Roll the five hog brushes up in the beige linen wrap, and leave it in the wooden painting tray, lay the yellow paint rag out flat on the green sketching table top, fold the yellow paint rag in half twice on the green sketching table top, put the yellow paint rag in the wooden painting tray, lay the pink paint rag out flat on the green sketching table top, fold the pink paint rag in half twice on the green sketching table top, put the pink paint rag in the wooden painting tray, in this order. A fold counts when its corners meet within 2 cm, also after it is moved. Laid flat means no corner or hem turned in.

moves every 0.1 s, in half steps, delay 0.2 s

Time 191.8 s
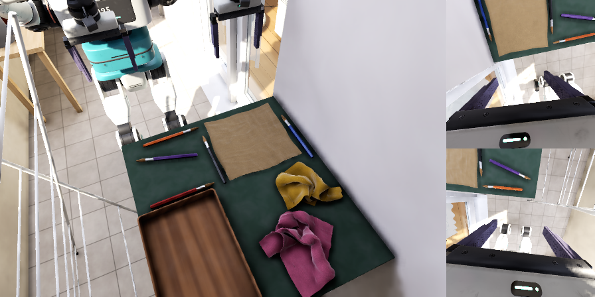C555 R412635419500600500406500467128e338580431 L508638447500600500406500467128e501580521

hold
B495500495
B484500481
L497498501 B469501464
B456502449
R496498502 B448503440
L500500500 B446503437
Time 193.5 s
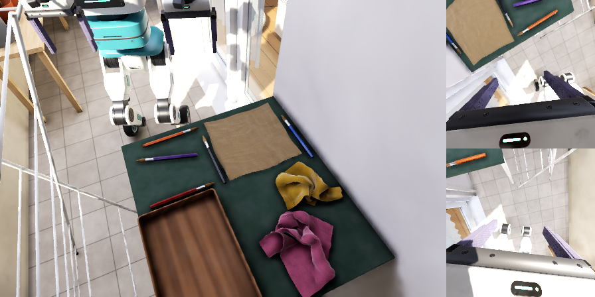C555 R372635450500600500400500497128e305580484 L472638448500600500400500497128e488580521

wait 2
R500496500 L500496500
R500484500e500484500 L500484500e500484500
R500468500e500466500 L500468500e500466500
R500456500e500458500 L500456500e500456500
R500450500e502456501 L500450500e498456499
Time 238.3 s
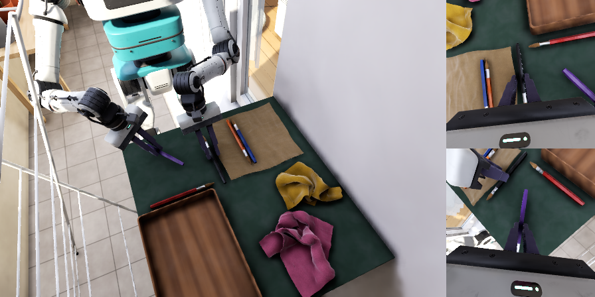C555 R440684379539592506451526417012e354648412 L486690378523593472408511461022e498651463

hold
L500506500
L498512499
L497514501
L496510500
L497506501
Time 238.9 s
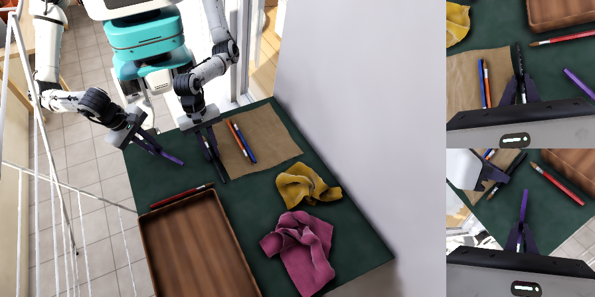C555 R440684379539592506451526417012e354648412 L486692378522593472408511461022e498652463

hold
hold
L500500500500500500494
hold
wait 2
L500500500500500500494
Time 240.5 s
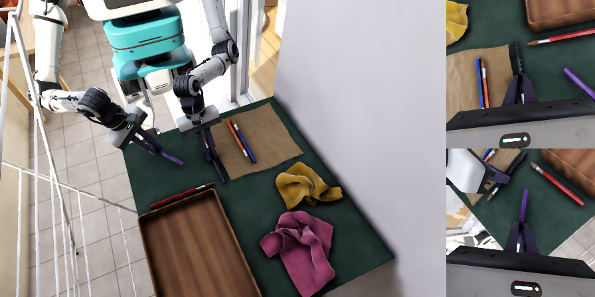C555 R440684379539592506451526417012e354648412 L485693378522593472408510461012e498652463

L509466508499500502500
L514480511497500510500
L523494516494500518500
L533500522492500521500
R502500501500502500500 L543502530490502520500
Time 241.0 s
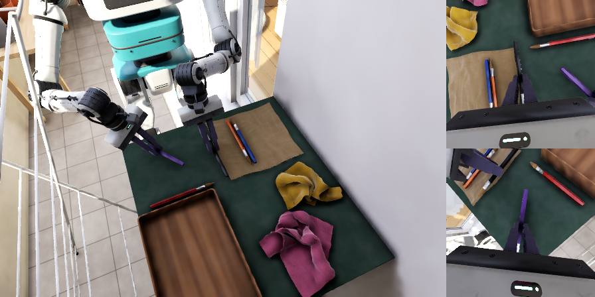C555 R440684379539592506451526417012e354648412 L488684380519594471408507461012e501651464

R509498501502512497500 L551502535490502520500
R515498502503520495500 L556500538492500521500
R526498504506524494500 L558500539492500521500
R536498505506524494500 L557502536493502519500
R547496507504524493500 L552502533492502521500
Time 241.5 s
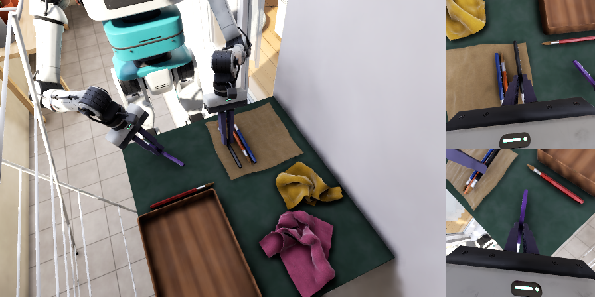C555 R442684379541591504447527420012e354650413 L499684387502593464408487462012e511657479

R553496508504526493500 L544500528492500521500
R558496509506526494500 L533500519492500521500
R560496508506524494500 L522500513492500518500
R560494508504524493500 L514508508496500511500
R560494508504524493500 L508514502
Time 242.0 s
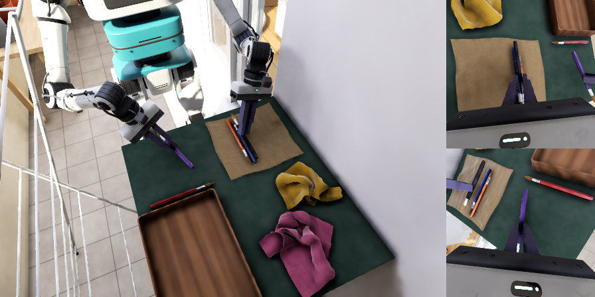C555 R455683382547588498430535438012e363653416 L513684397481588456413464466012e518659493

R558496509504524493500 L503520502
R553494508504524493500 L503524502
R543496507506524494500 L503522502
R535496504506524494500 L502516501
R520498502 L500508500
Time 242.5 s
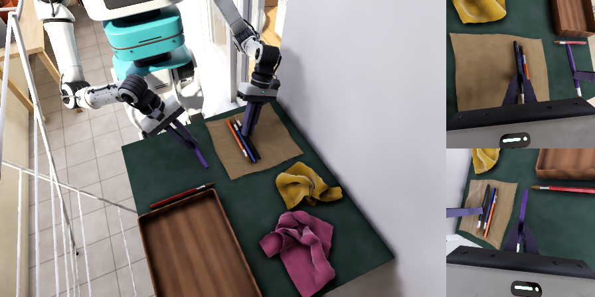C555 R471682384550586491420542457012e375655419 L515688398477586454415459466012e518660497

L500502500500500500510
L500500500500500500506
R500500500500502500500
hold
hold
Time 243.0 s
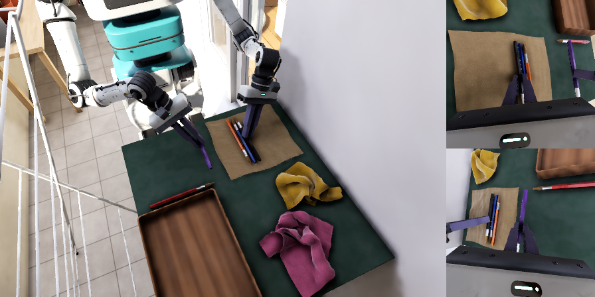C555 R476681384551585487417545467012e379656421 L516691398477586454415459466012e517661498

hold
L501492503500500500503
L503486507500500500506
L506480510
L507478511
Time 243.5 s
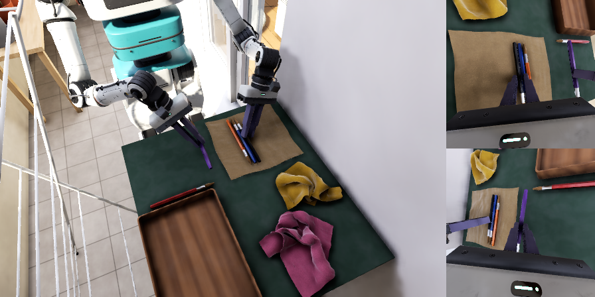C555 R476681384551585487417545468012e380656421 L516690398477586454415459466018e518660498

L512480512498500492500
L516480512496498484505
R506500501 L519480511495498481500
R516500505 L521478512497498482503
R527502509 L524478514497498482500
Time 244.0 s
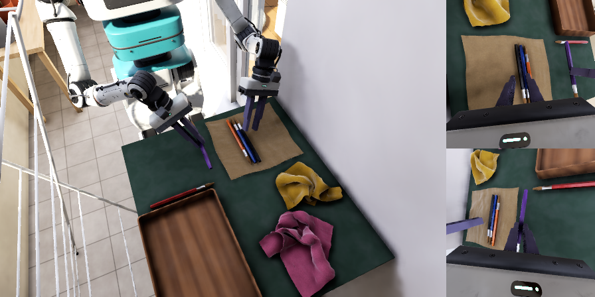C555 R476681384551585487417545468012e380656421 L518685401481586453413463467030e520660500

R537502513 L527478514495498481500
R547500519 L527480514495496481500
R553502520 L527480514497496482505
R556502519 L525480513497498482500
R558502520 L523482512495498481503
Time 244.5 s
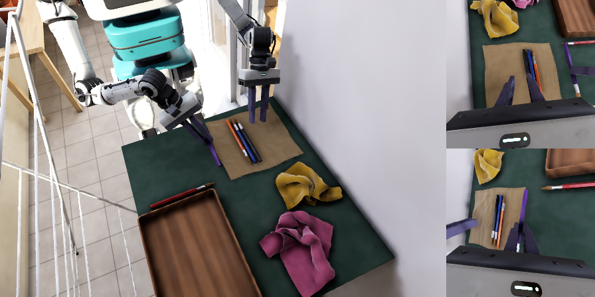C555 R484682387551585487417545468012e386655422 L525678405500586449409479465032e523658505

R556502519 L520484510494498483500
R552502519 L518486508496498484500
R544500517 L511492504497498489500
R532500512
R519500507
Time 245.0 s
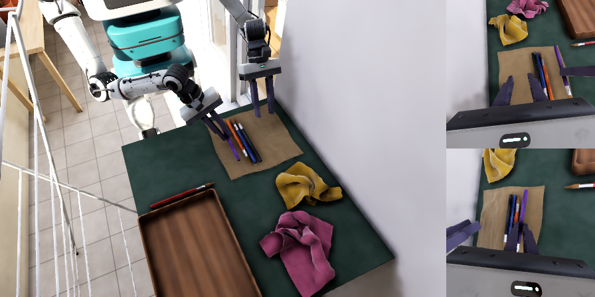C555 R500683393551585487417545468012e399652424 L531674408515582445407493464040e525657509

hold
hold
hold
hold
R510506503
R521510508500498500500
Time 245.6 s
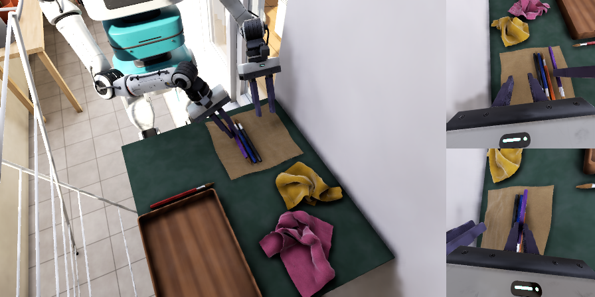C555 R504682394551585487417545468012e402650425 L532673408517582445407495464040e525657509

R529510510
R531510511
R527512509
R521512508
R513512505
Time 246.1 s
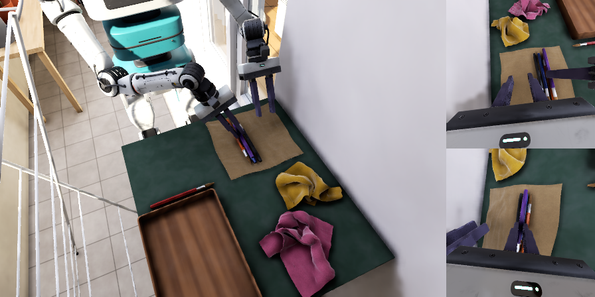C555 R510685396551585487417545467012e406648426 L532673408517582445407495464040e525657509

R510510503e502498497
R503510502e498496492
R502508501e496496491
hold
R500502500500500500510
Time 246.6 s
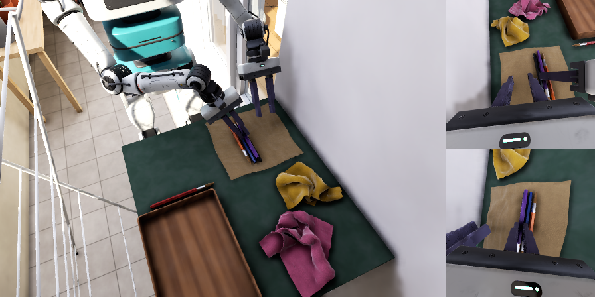C555 R513688398551585487417545467012e408647427 L532673408517582445407495464040e525657509

R500500500500500500506
hold
R500500500
hold
hold
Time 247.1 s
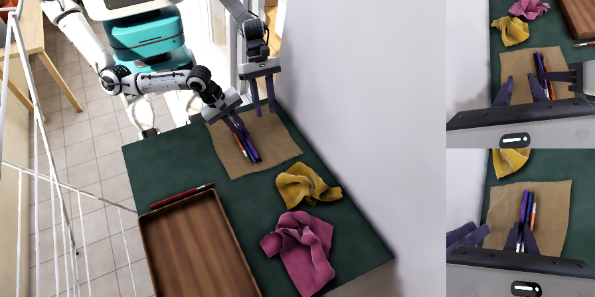C555 R514689398551585487417545467023e408647426 L532673408517582445407495464040e525657509

hold
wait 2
R494484499
R488468497500500500506
R483464497
R480472495500498500500
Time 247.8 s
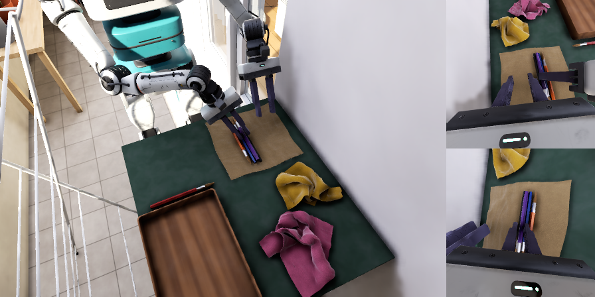C555 R513687397551585487417545467018e408647426 L532673408517582445407495464040e525657509

R477482491497486505500
R474490485496474511500
R470494475495470513500
R466496471494470510500
R461498463494470510500
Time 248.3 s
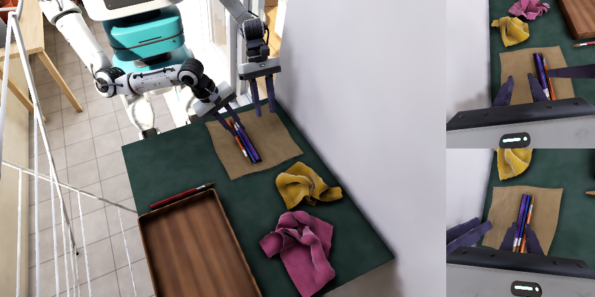C555 R507681395549587490419541458024e405645421 L532673408517582445407495464040e525657509

R460498458495470513500
R460498453495470513500
R460498450493470512500
R458500449493470512500
R458500449493470512500
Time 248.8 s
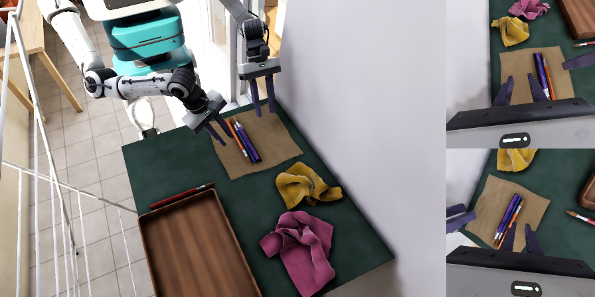C555 R497680385541591499431530434024e402638413 L532673408517582445407495464040e525657509

R460500450493470512500
R459500452495470513500
R463500457495468513500
R465500461494468510500
R468500464490470508500
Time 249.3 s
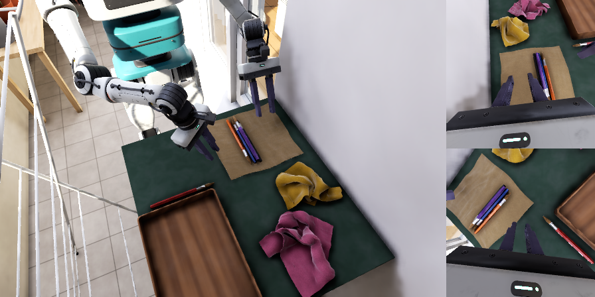C555 R487680373531595503448520417024e402629406 L532673408517582445407495464040e525657509

R468500464489472507500
R467502466488472505500
R468502464488472505500
R468504464488470505500
R468502467488470505500
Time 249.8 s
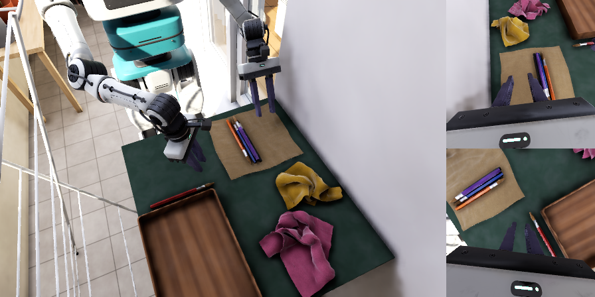C555 R476680361522598503476508403024e401623403 L532673408517582445407495464040e525657509

R468504467488472505500
R470504468488472505500
R473504470490472506500
R477504472490472506500
R481506477488470505500
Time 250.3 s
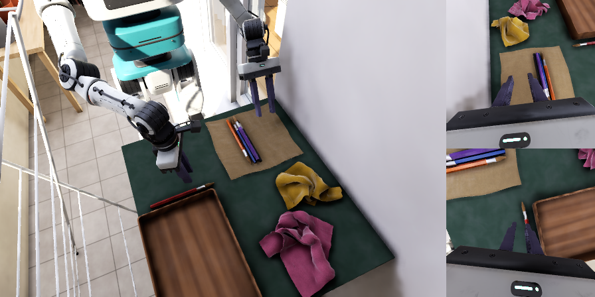C555 R468681352518598498503497400024e397621400 L532673408517582445407495464040e525657509

R483506481488470505500
R489508484488472505500
R494508487490474506500
R498514492493484503500
R500520496
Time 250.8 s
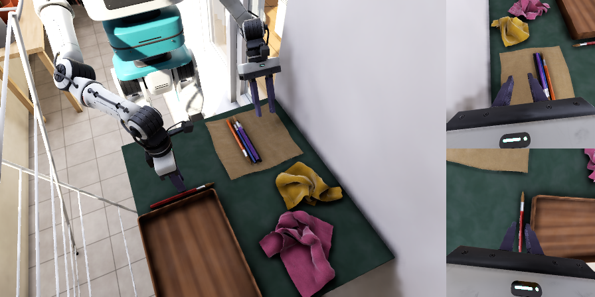C555 R463682346515599492529488405024e395621399 L532673408517582445407495464040e525657509

R499528497
R502526497
R501516498500500500500
hold
hold
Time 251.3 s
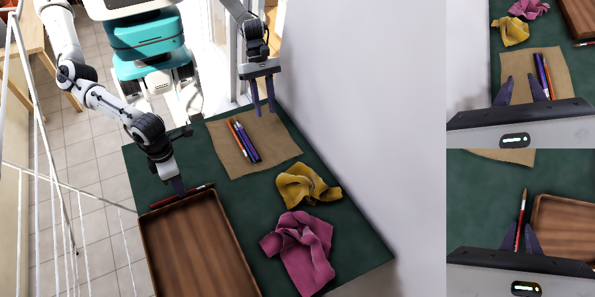C555 R462688344514599490538485409024e396622400 L532673408517582445407495464040e525657509

hold
R501506498
R501514498
R501518498
R502520497
R502518497
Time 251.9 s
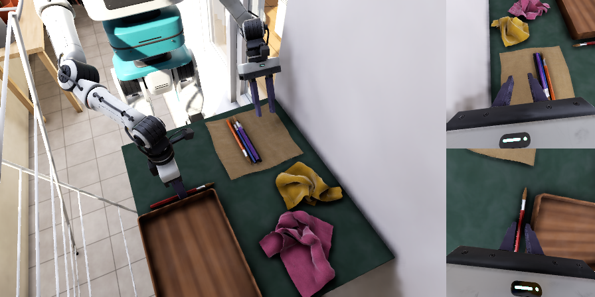C555 R462690344514599490538485409024e396622400 L532673408517582445407495464040e525657509

R501512498
hold
hold
R500500500500500500494
hold
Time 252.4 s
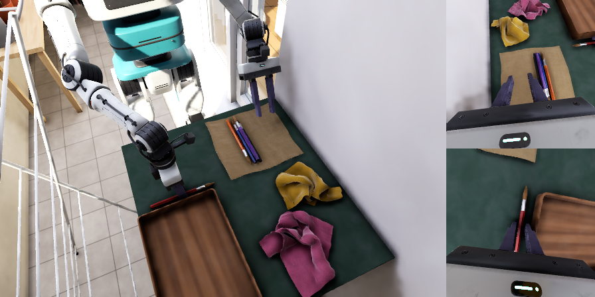C555 R463694344514599490538485409024e398623401 L532673408517582445407495464040e525657509

hold
R500500500500500500494
hold
R500500500500500500496
hold
R500502500500500500496
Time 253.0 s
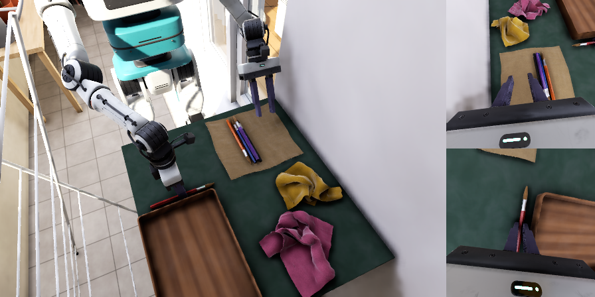C555 R463694344514599490538485409013e398623401 L532673408517582445407495464040e525657509

hold
R500502500500500500496
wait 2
R498488503
R497472505
R496460507
R498458508e482488487
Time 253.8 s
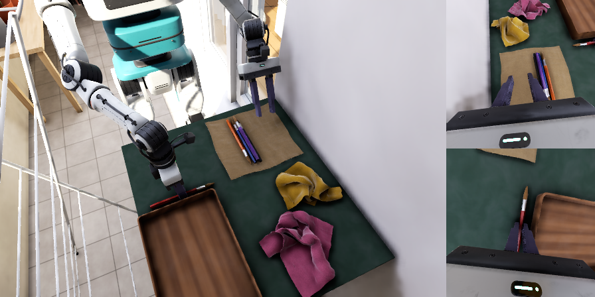C555 R463693344514599489538485409011e397623401 L532673408517582445407495464040e525657509

R497464510
R496472511503502499500
R500482516507512500500
R502490520512524500500
R508494526516530500500
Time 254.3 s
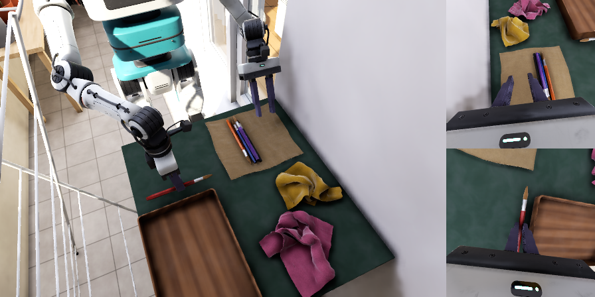C555 R462683346514598490537485408011e392622398 L532673408517582445407495464040e525657509

R510496529516532500500
R515496534516532500500
R519496539514530499500
R522496541514530499500
R526496543516530500500
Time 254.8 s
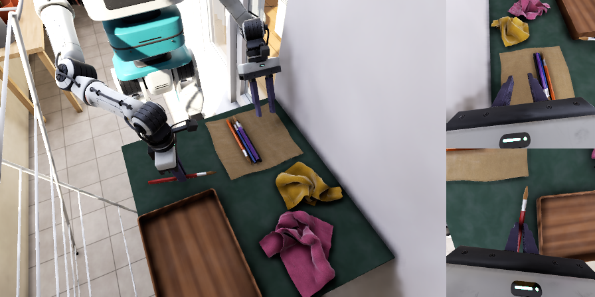C555 R464681354513599500511498401011e396621399 L532673408517582445407495464040e525657509

R526496543516530500500
R530496543514530499500
R530498543514532499500
R531498542516532500500
R529498538516530500500
